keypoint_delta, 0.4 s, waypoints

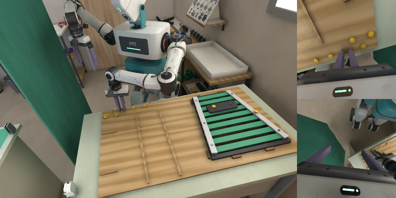R -427 459 952, 0 100 0, 87 0 -49, 128. L -235 698 761, 0 100 0, -100 0 -1, 18. Base. Camera 724, -6 64 77, 100 10 0

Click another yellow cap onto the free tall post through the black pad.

L509445497517500500482500500 B500500500
